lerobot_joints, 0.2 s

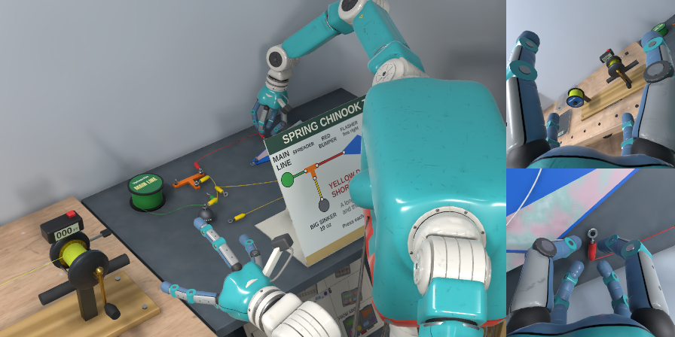R joints 43 98 -91 74 136 -39 -14, 330 -689 31, 23 8 -97, 90 -40 18, 30, tips 0 -23 125, 19 0 123, 0 20 124, -21 0 124. L joints 7 56 33 130 -75 56 -102, 393 322 431, 66 -75 -7, -74 -67 5, 126, tips 0 73 123, 73 0 123, 0 -73 123, -73 0 123. Torso joints 526. Base. Camera 278 1261 1258, 4 -82 -57, -100 -3 -3
{"right_j1.pos": 43.5, "right_j2.pos": 97.6, "right_j3.pos": -91.0, "right_j4.pos": 74.3, "right_j5.pos": 136.2, "right_j6.pos": -38.7, "right_j7.pos": -14.1, "right_grip.pos": 24, "right_thumb_x.pos": 0.0, "right_thumb_y.pos": -23.4, "right_thumb_z.pos": 124.6, "right_index_x.pos": 19.4, "right_index_y.pos": 0.0, "right_index_z.pos": 123.3, "right_middle_x.pos": 0.0, "right_middle_y.pos": 19.9, "right_middle_z.pos": 123.5, "right_ring_x.pos": -21.2, "right_ring_y.pos": 0.0, "right_ring_z.pos": 123.5, "left_j1.pos": 6.7, "left_j2.pos": 56.5, "left_j3.pos": 33.0, "left_j4.pos": 129.7, "left_j5.pos": -74.6, "left_j6.pos": 56.3, "left_j7.pos": -101.6, "left_grip.pos": 100, "left_thumb_x.pos": 0.0, "left_thumb_y.pos": 72.7, "left_thumb_z.pos": 123.1, "left_index_x.pos": 72.8, "left_index_y.pos": 0.0, "left_index_z.pos": 123.1, "left_middle_x.pos": 0.0, "left_middle_y.pos": -72.8, "left_middle_z.pos": 123.1, "left_ring_x.pos": -72.8, "left_ring_y.pos": 0.0, "left_ring_z.pos": 123.1, "t1.pos": 525.7, "forward.pos": 0.0, "left.pos": 0.0, "turn_left.pos": 0.0}

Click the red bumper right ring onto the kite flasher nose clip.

{"right_j1.pos": 43.0, "right_j2.pos": 97.9, "right_j3.pos": -90.3, "right_j4.pos": 73.3, "right_j5.pos": 137.6, "right_j6.pos": -39.4, "right_j7.pos": -15.8, "right_grip.pos": 22, "right_thumb_x.pos": 0.0, "right_thumb_y.pos": -20.8, "right_thumb_z.pos": 123.6, "right_index_x.pos": 19.6, "right_index_y.pos": 0.0, "right_index_z.pos": 123.3, "right_middle_x.pos": 0.0, "right_middle_y.pos": 19.7, "right_middle_z.pos": 123.5, "right_ring_x.pos": -20.7, "right_ring_y.pos": 0.0, "right_ring_z.pos": 123.4, "left_j1.pos": 6.7, "left_j2.pos": 56.5, "left_j3.pos": 33.0, "left_j4.pos": 129.7, "left_j5.pos": -74.6, "left_j6.pos": 56.3, "left_j7.pos": -101.6, "left_grip.pos": 100, "left_thumb_x.pos": 0.0, "left_thumb_y.pos": 72.7, "left_thumb_z.pos": 123.1, "left_index_x.pos": 72.8, "left_index_y.pos": 0.0, "left_index_z.pos": 123.1, "left_middle_x.pos": 0.0, "left_middle_y.pos": -72.8, "left_middle_z.pos": 123.1, "left_ring_x.pos": -72.8, "left_ring_y.pos": 0.0, "left_ring_z.pos": 123.1, "t1.pos": 525.8, "forward.pos": 0.2, "left.pos": 0.0, "turn_left.pos": 0.0}
